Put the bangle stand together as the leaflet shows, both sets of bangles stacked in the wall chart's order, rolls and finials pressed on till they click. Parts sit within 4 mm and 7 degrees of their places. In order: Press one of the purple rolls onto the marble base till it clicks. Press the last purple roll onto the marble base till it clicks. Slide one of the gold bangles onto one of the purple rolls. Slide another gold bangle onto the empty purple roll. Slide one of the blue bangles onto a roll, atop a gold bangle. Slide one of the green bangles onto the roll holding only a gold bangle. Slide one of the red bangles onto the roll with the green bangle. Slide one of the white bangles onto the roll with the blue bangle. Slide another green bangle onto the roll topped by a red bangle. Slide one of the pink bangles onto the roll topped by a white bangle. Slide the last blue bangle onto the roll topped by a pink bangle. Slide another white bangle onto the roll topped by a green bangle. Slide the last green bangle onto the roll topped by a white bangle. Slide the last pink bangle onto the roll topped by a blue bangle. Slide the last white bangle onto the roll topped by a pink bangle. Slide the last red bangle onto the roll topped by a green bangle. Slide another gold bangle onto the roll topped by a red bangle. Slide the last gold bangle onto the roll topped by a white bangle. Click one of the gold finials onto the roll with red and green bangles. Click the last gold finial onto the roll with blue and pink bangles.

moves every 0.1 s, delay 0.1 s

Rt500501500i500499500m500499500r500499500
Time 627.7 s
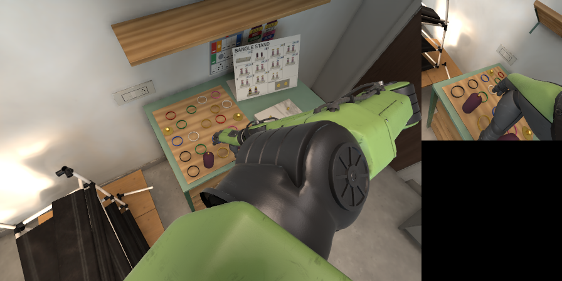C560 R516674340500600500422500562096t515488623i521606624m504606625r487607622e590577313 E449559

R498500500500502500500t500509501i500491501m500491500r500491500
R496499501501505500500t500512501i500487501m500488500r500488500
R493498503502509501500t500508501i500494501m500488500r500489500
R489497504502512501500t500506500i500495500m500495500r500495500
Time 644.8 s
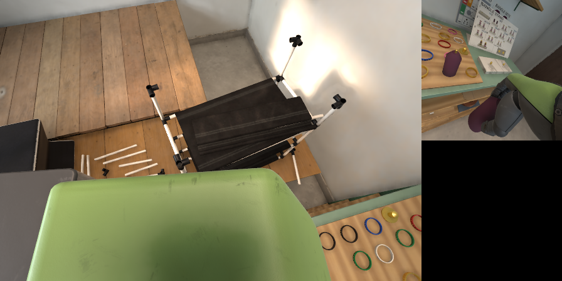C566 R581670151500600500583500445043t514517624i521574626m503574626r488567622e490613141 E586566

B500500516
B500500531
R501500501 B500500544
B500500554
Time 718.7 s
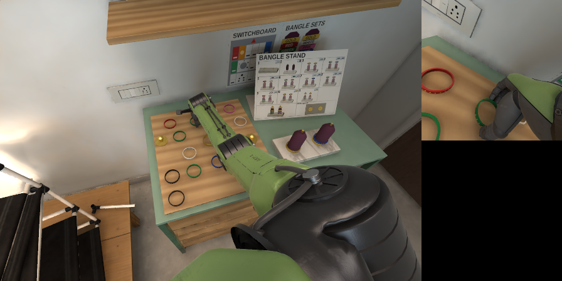C553 R482672409500600501486499599056t514509624i521581625m504579625r488580622e518611320 E463553

Rt501507500i500496500m500501500
Rt501509500m500499500
R502498499i500496500
R502492499500501500500t501509500i500495500m500498500r500499500
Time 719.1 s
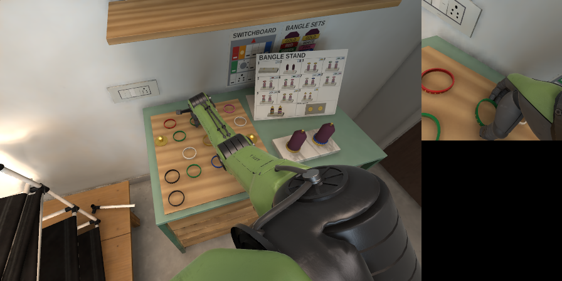C553 R482672409500600500486500599055t514510624i521580625m504580625r488576622e517610320 E463553

R503481500501502500500m500497500
R506472499500504500500
R516467495499510501500
R527468491497515502500
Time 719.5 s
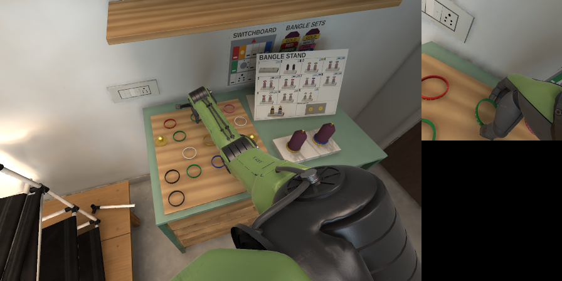C553 R484663408500600501491499600054t515511624i521580626m504580625r488575622e520612318 E463553

R533473489497518502500
R535477488497518501500
R535480486498518501500
R534481485498519500500
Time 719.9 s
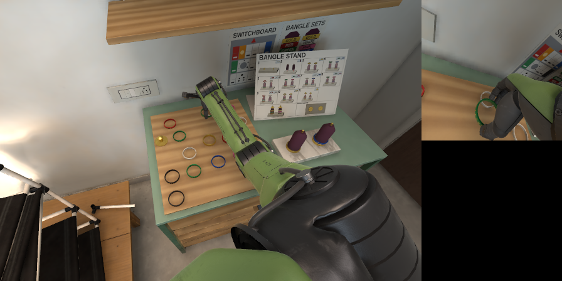C553 R498652403497600498517503599054t515511624i521580626m504580626r488575622e531615316 E463553

R534482485498519500500
R534482485499519499500
R533483484499518499500
R532483484500518499500
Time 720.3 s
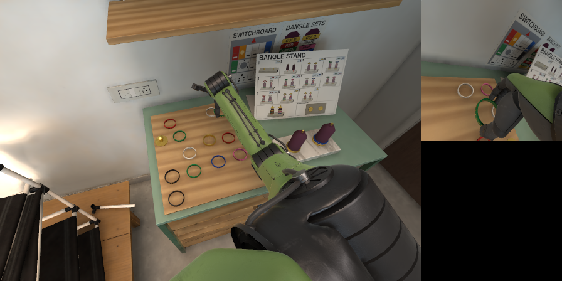C553 R513644397496600498543504590054t515511624i521580626m504580626r488575622e542615315 E463553

R532483483500519498500
R531484483500519498500
R528485484501517498500
R525487485501515497500
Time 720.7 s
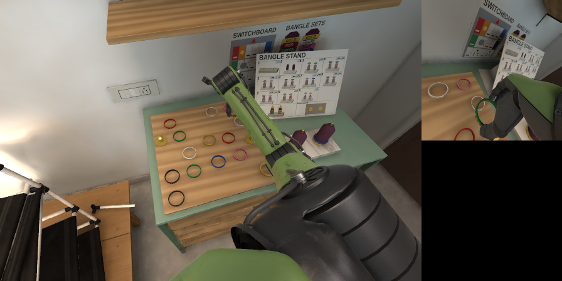C553 R526637390498600500566502575054t515511624i521580626m504580626r488575622e551613314 E463553

R519490489500512498500
R513493493500508498500
R506496496500504499500
hold
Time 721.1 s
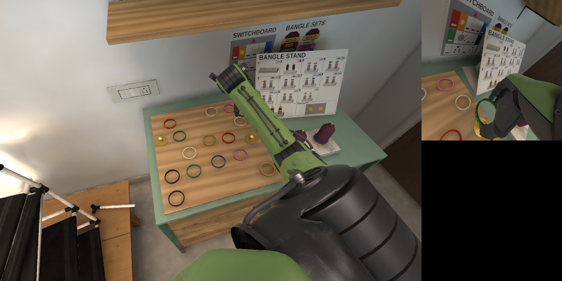C553 R533633386500600501577499564054t515511624i521580626m504580626r488575622e556612314 E463553

hold
hold
B500500496
R500500500 B500500484
B500500467
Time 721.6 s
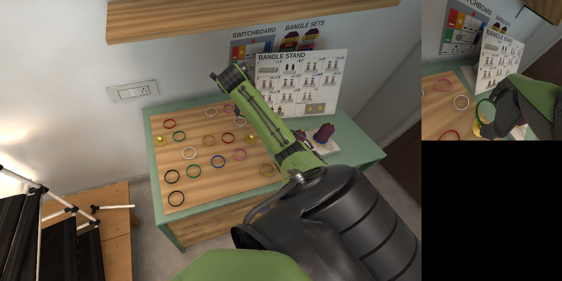C553 R533633385501600501577499564054t515511624i521580626m504580626r488575622e557611315 E463553

R502500500 B500500451
B500500440
R501500499 B500500434
R500500499 B500500433
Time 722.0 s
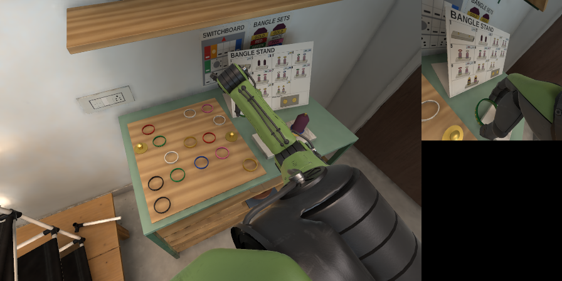C553 R534633385501600501577499563054t515511624i521580626m504580626r488575622e555611316 E463553

B500500438
B500500448
B500500463
R499500500 B500500480
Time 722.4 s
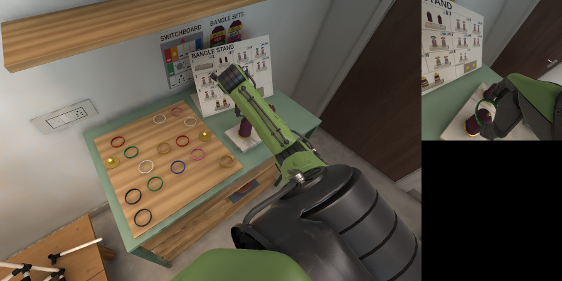C553 R533633385501600501577499563054t515511624i521580626m504580626r488575622e555611315 E463553

hold
R498499500
R499499500
hold
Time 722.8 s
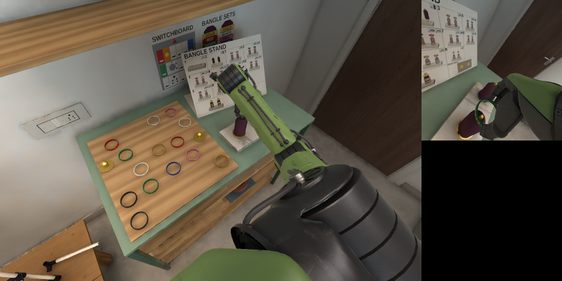C553 R533633385500600501577499564054t515511624i521580626m504580626r488575622e557611314 E463553

hold
R499501500500498500500
R497503500500497500500
R498512500500497500500
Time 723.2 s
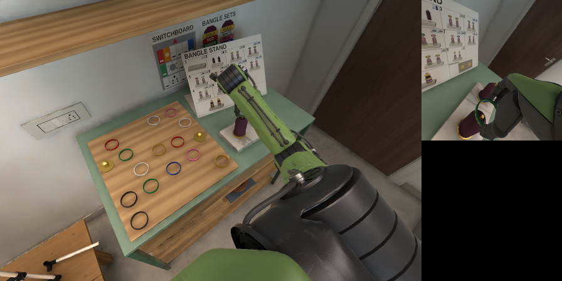C553 R533633385501600501576499565054t515511624i521580626m504580626r488575622e557611314 E463553

R500520500500497500500
R500520500500497500500
R500514500500497500500
R499507499
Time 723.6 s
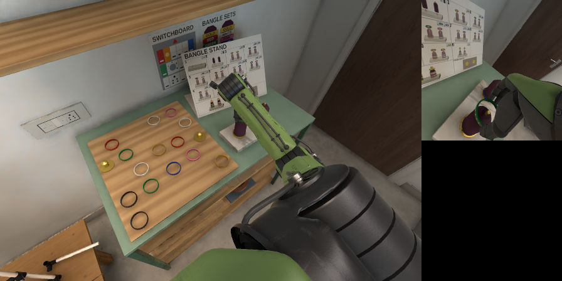C553 R533640386500600501573499568054t515511624i521580626m504580626r488575622e558614311 E463553

R500502499
R500500500
hold
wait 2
R500504500
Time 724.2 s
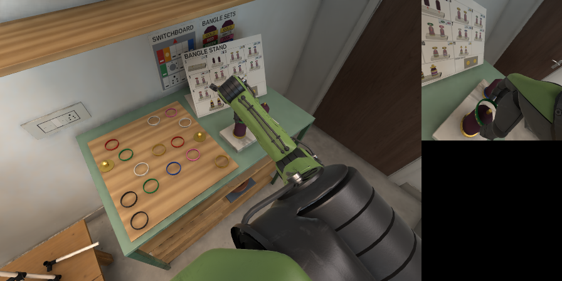C553 R533642385501600501572499569054t515511624i521580626m504580626r488575622e558614311 E463553

R500509500500499500500
R500510499500498500500
R499509500500498500500
R500509500500498500500
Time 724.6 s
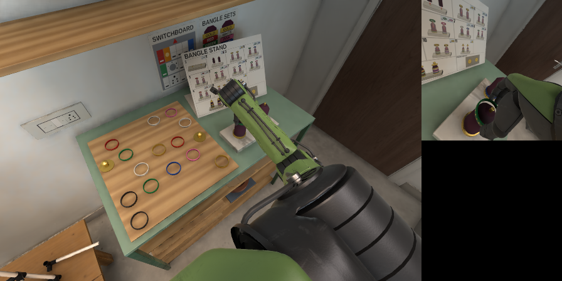C553 R533645385500600501571499570054t515511624i521580626m504580626r488575622e558615309 E463553

R500510500500497500500
R500510500500497500500
R500512500500496500500
R500515499500495500500t502508499i499494499
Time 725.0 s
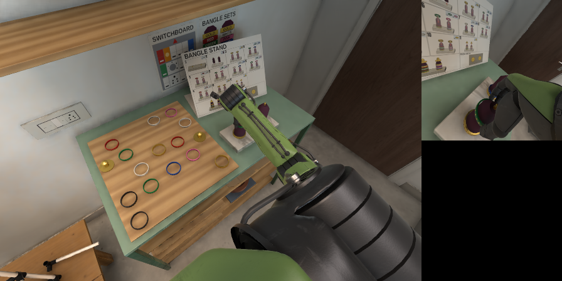C553 R533649386500600501568499573054t515511624i521580626m504580626r488575622e559616308 E463553

R500518499500495500500
R499520500500494500500
R499520500500493500500
R500517500500494500500
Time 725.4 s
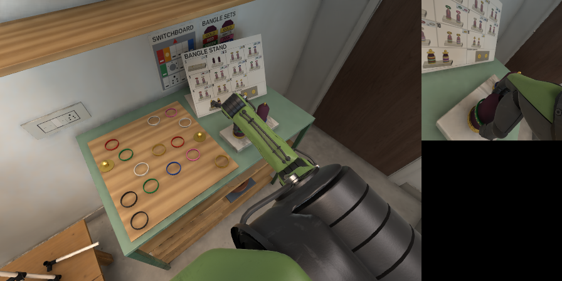C553 R533657385501600500561500579054t516511624i521580625m504579625r488575622e560618305 E463553

R500513500500496500500t500506500i500496500m501499500
R500507500t500502500i500499500m500499500
R500503500t500499500i500501500m500501500r500501500
Rt500498500i500502500m500502500r500503500
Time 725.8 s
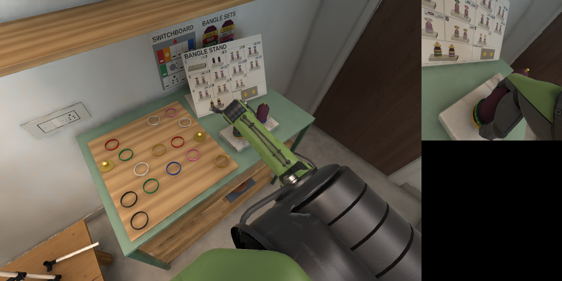C553 R533662385501600500557500582055t516510624i521581625m504580626r488575622e560619303 E463553

Rt500497500i500503500m500504500r500504500
Rt500496500i500504500m500505500r500505500
Rt500493500i500509500m500510500r500514500
Rt499495500i500507500r500513500
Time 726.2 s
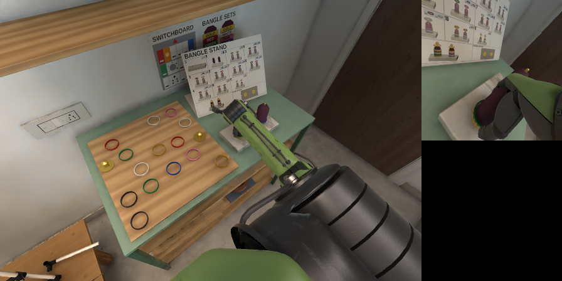C553 R533662385500600500557500582064t516506624i521585625m504585626r488580622e560619303 E463553

hold
hold
R501500499
R500500499
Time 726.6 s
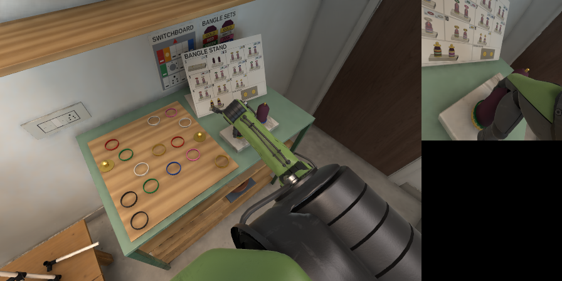C553 R533662385500600500557500582074t515502624i521591625m504592626r488592622e560619303 E463553

hold
hold
R501500500
R501495500501501500500
R500485500501504500500
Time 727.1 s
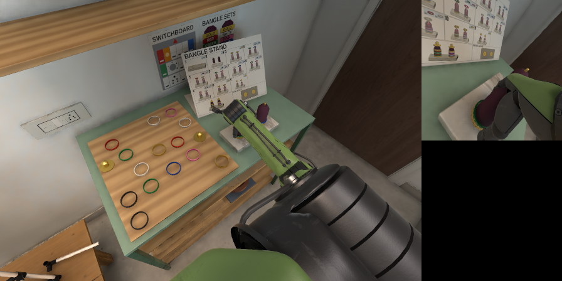C553 R533662385501600500558500582074t515502624i521591625m504592626r488592622e560619303 E463553

R499472500500509500500
R499458500500513500500
R499450501500513500500
R499446502500512500500
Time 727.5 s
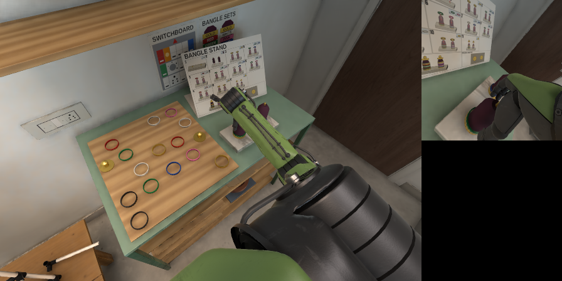C553 R533648385500600501569499573074t515502624i521591625m504592626r488592622e559617307 E463553

R493457506500505501500
R482480515502493502500
R474500519502484502500
R471511517503481502500
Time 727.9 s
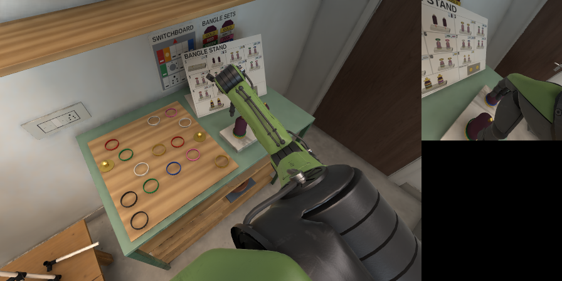C553 R528634390498600502568500573074t515502624i521591625m504592626r488592622e555612315 E463553

R469515512503481502500
R467517507503481502500
R465517503502480501500
R463517499502480501500
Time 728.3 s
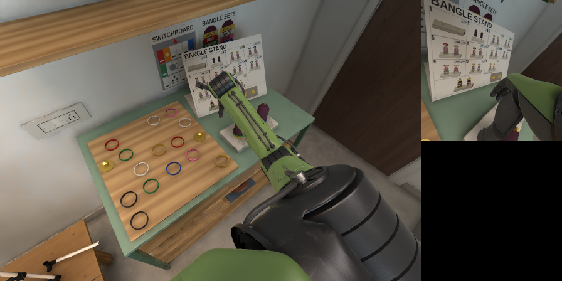C553 R514640395494600505545498589074t515502624i521591625m504592626r488592622e548616313 E463553

R462516495502481501500
R461514491501481500500
R460512489501481499500
R459511487500481499500
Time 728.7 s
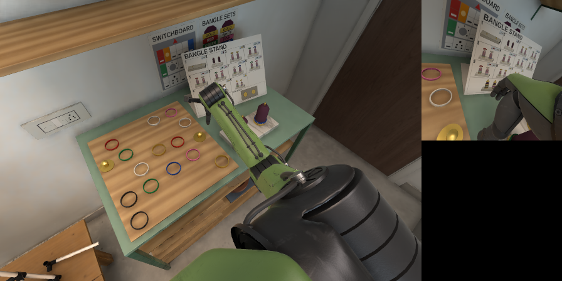C553 R498647392493600504517497598074t515502624i521591625m504592626r488592622e541620309 E463553

R459510485500481498500
R459509483500481498500
R460509482500481498500
R460510481499481497500
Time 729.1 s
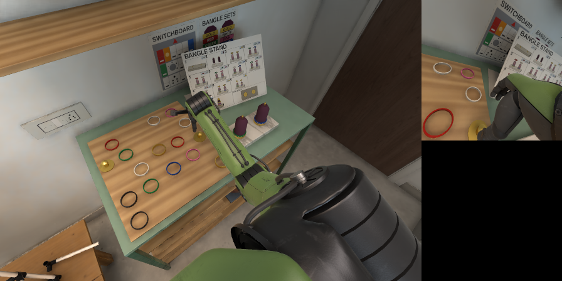C553 R481651385495600502488497599074t515502624i521591625m504592626r488592622e531624304 E463553

R462514481499482497500
R466520482500484498500
R475523487500487498500
R486522493500493499500
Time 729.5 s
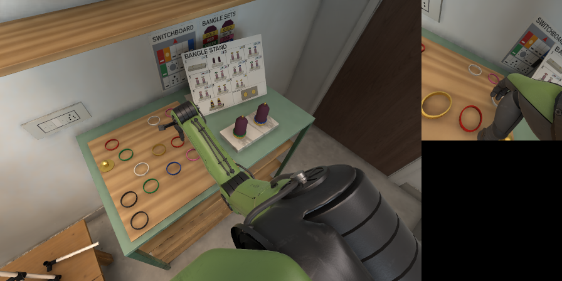C553 R466658378499600501463499593074t515502624i521591625m504592626r488592622e521626299 E463553

R494515497500497500500
hold
hold
R500500500
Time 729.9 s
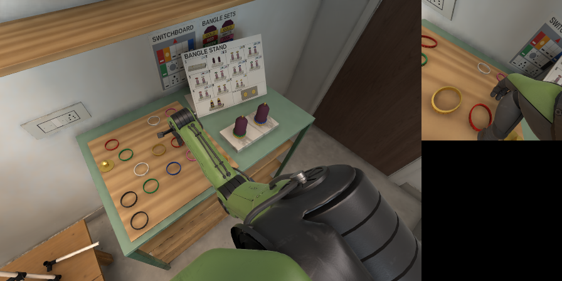C553 R464663377500600501459499591074t515502624i521591625m504592626r488592622e518627297 E463553

hold
R500504500t500504500i500499500r500497500
R500509500t500509500i500497500m500498499
R499514499t500503500i500499500m500499500
R499517500500499500500t500506500i500496500m500497500
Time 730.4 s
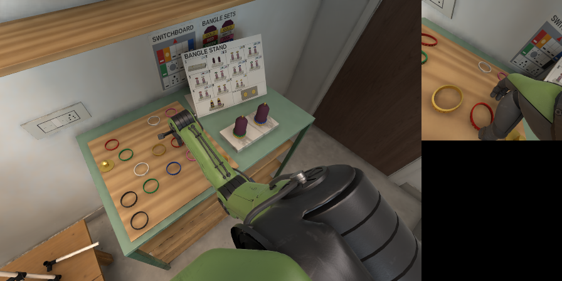C553 R464666377500600501459499591067t515508624i521589625m504590625r488589622e518627296 E463553

R499517500t500505500i500493500m500493500r500493500
R500514500i500489500m500488500r500489500
R500508500t500504500i500495500m500494500r500495500
R500505499t500499500i500501500m500495500r500495500
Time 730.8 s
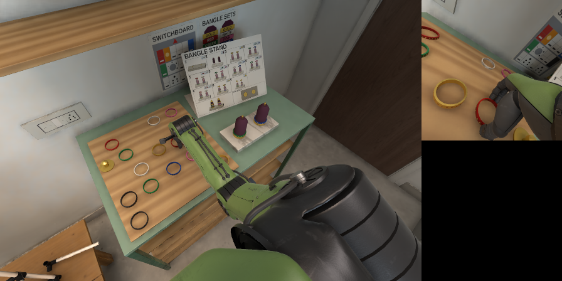C553 R463672377499600501458499591055t515511624i521582626m504581625r488581622e518627296 E463553

Rt500503500i500498500m500500499r500496500
Rt501507500i500495500m500499500
hold
R502502500t502508500m500498500r500499500
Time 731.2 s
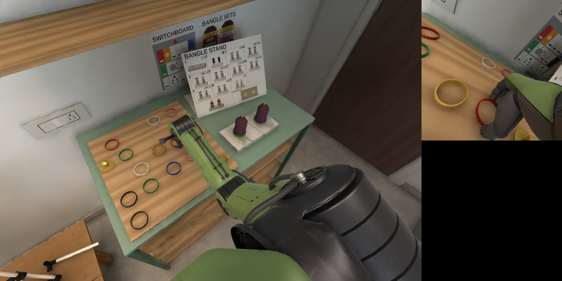C553 R463672377499600501458499591055t514511624i521582626m504581625r488577622e518627296 E463553

R502497500i500495500
R502488500500501500500m500497500r500499500
R503477501500502500500
R511472501499506501500
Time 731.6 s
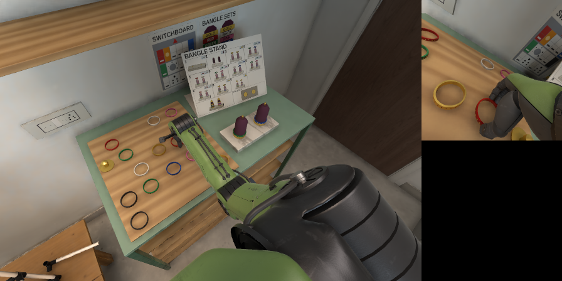C553 R464669376500600500459500591054t516512624i521582626m504580626r488576622e518627296 E463553

R524475502498512501500
R534482504497516501500
R538488505497518501500
R537493505498518501500
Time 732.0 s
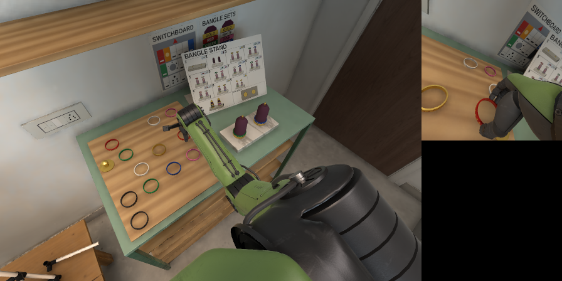C553 R474659378498600498476502597054t516512624i521582626m504580626r488576622e524627298 E463553

R535494506498518501500
R534490507498518501500
R533486509499518500500
R532481510499518500500
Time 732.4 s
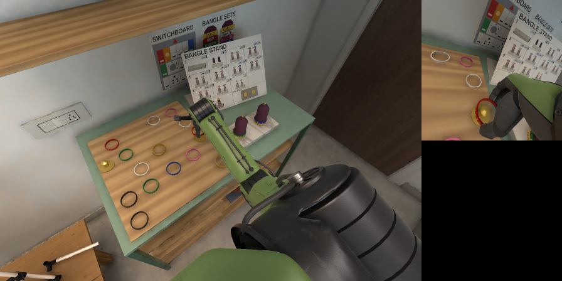C553 R489655380495600496503504600054t516512624i521582626m504580626r488576622e534626301 E463553

R531478511499518500500
R530476511500518499500
R529474511500518499500
R528473512501518500500
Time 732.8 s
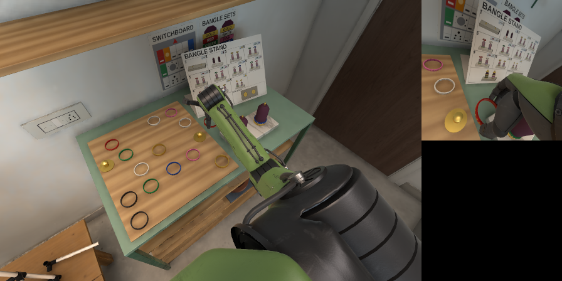C553 R502646385494600497530505595054t516512624i521582626m504580626r488576622e541622307 E463553

R526474514501518500500
R527475513501518500500t499507499
R528479508501518500500
R531486500501517499500
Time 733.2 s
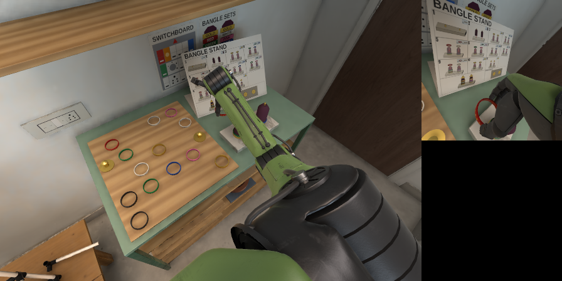C553 R514635391492600500555504584054t515512624i521582626m504580626r488576622e545615314 E463553

R537494491500517496500
R538504486499514495500
R532515486499510494500
R522520490
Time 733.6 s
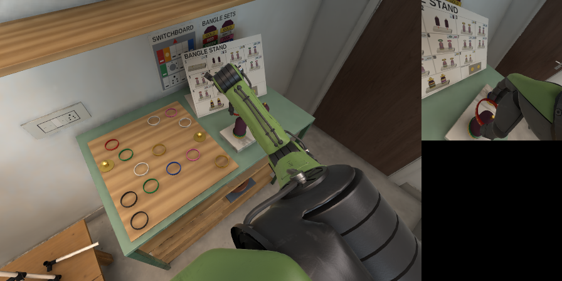C553 R529634387498600502572501569054t515512624i521582626m504580626r488576622e553613315 E463553

R510520495499500498500
R502514499499498499500t501507500
R500507500
hold
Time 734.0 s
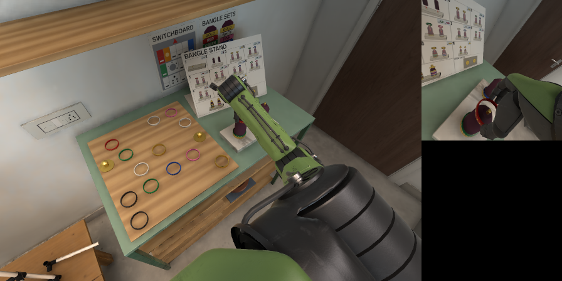C553 R533641385501600500573499568054t515512624i521582626m504580626r488576622e558614311 E463553

hold
hold
R500504500500499500500
R500508500500498500500
R499510499500497500500
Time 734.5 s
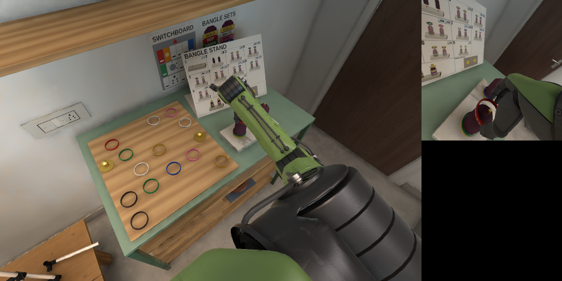C553 R533642385501600500572499569054t515512624i521582626m504580626r488576622e558614310 E463553

R499509500500497500500
R499509500500497500500
R500509500
R500510500500498500500
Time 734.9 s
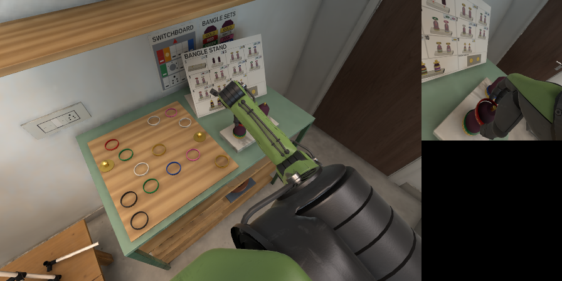C553 R533646385501600500569499572054t515512624i521582626m504580626r488576622e558615309 E463553

R500512500500496500500
R500515499500495500500
R500518499501495500500
R500520500501494500500
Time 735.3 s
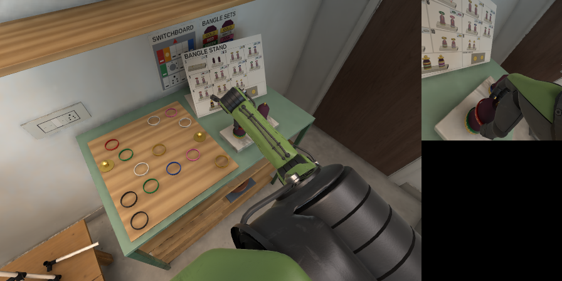C553 R533652385501600500566499575054t515512624i521582626m504580626r488576622e559617306 E463553

R499520500500493500500t502508499i499495499
R499516500500494500500
R500512500500496500500t501506500i500496500m500499500
R500507500t499502500i500499500
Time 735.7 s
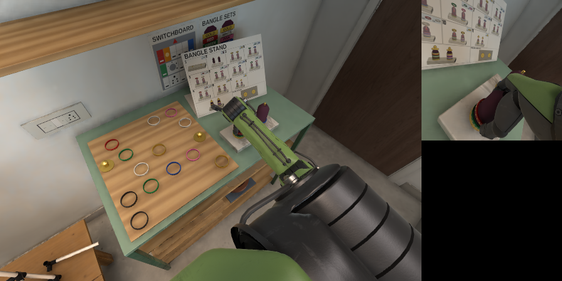C553 R533660385501600501558499581053t516512624i521582625m504580626r488576622e560619303 E463553

Rt499499500i501500500m500501500r500501500
Rt499498500i500502500m500502500r500503500
Rt500497500i500503500m500504500r500504500
R500500500t500496500i500504500m500505500r500505500
